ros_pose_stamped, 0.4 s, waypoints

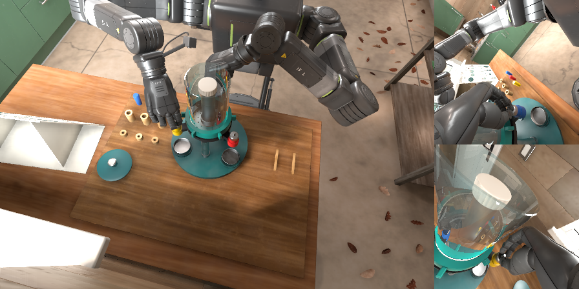R 507 -158 205, 2 1 -100, 86 51 3, 4, tips 15 37 125, 24 57 126, 7 56 125, -10 40 66, -21 39 60. L 361 -64 207, 19 -4 -98, 13 99 -2, 0, tips 16 -44 123, 23 -50 124, 5 -48 122, -10 -43 56, -22 -42 51. Base. Camera 828 25 755, -44 -8 -89, -21 98 1
right_pose: {position: {x: 0.5074, y: -0.1585, z: 0.2054}, orientation: {x: 0.497, y: 0.868, z: 0.012, w: 0.007}}
right_gripper: {position: 0.0038}
right_thumb: {thumb_x: 0.0152, thumb_y: 0.0374, thumb_z: 0.1246}
right_index: {index_x: 0.0240, index_y: 0.0567, index_z: 0.1258}
right_middle: {middle_x: 0.0067, middle_y: 0.0558, middle_z: 0.1255}
right_ring: {ring_x: -0.0098, ring_y: 0.0402, ring_z: 0.0658}
right_little: {little_x: -0.0210, little_y: 0.0388, little_z: 0.0597}
left_pose: {position: {x: 0.3612, y: -0.0641, z: 0.2070}, orientation: {x: 0.062, y: 0.993, z: -0.015, w: 0.097}}
left_gripper: {position: 0.0000}
left_thumb: {thumb_x: 0.0162, thumb_y: -0.0440, thumb_z: 0.1227}
left_index: {index_x: 0.0233, index_y: -0.0505, index_z: 0.1239}
left_middle: {middle_x: 0.0054, middle_y: -0.0480, middle_z: 0.1219}
left_ring: {ring_x: -0.0099, ring_y: -0.0429, ring_z: 0.0556}
left_little: {little_x: -0.0219, little_y: -0.0420, little_z: 0.0506}
base: {forward: 0.0000, left: 0.0000, turn_left: 0.000}

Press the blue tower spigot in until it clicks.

right_pose: {position: {x: 0.5076, y: -0.1590, z: 0.2035}, orientation: {x: 0.498, y: 0.867, z: 0.011, w: 0.006}}
right_gripper: {position: 0.0092}
right_thumb: {thumb_x: 0.0151, thumb_y: 0.0336, thumb_z: 0.1235}
right_index: {index_x: 0.0230, index_y: 0.0606, index_z: 0.1248}
right_middle: {middle_x: 0.0068, middle_y: 0.0621, middle_z: 0.1261}
right_ring: {ring_x: -0.0099, ring_y: 0.0401, ring_z: 0.0657}
right_little: {little_x: -0.0207, little_y: 0.0388, little_z: 0.0597}
left_pose: {position: {x: 0.3609, y: -0.0644, z: 0.2065}, orientation: {x: 0.062, y: 0.993, z: -0.015, w: 0.097}}
left_thumb: {thumb_x: 0.0138, thumb_y: -0.0410, thumb_z: 0.1212}
left_index: {index_x: 0.0246, index_y: -0.0542, index_z: 0.1254}
left_middle: {middle_x: 0.0054, middle_y: -0.0523, middle_z: 0.1242}
left_ring: {ring_x: -0.0099, ring_y: -0.0419, ring_z: 0.0576}
left_little: {little_x: -0.0209, little_y: -0.0410, little_z: 0.0516}
